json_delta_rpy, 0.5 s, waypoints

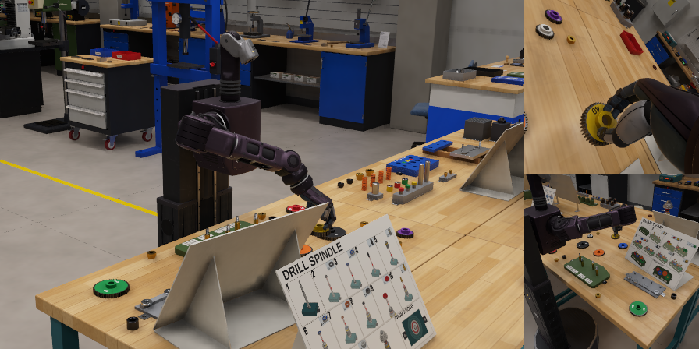R 492 -107 996, -1 0 -100, 81 58 -1, 21, tips 13 22 104, 20 56 105, 5 55 105, -8 36 47, -18 35 43. Base. Camera 1509 -1553 1671, -62 73 -29, 76 65 2

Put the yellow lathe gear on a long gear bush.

{"arm": {"position": {"x": -2.9, "y": 0.5, "z": 2.3}, "rotation": {"roll": 0.0, "pitch": -0.1, "yaw": 0.0}, "grip": 0.08, "thumb": {"thumb_x": 2.0, "thumb_y": 16.7, "thumb_z": -4.8}, "index": {"index_x": -2.1, "index_y": -9.0, "index_z": -1.7}, "middle": {"middle_x": 0.0, "middle_y": -8.7, "middle_z": -2.9}, "ring": {"ring_x": -0.1, "ring_y": 0.2, "ring_z": -0.3}, "little": {"little_x": 0.3, "little_y": 0.0, "little_z": 0.0}}, "base": {"forward": -90.2, "left": 18.1, "turn_left": 0.3}}
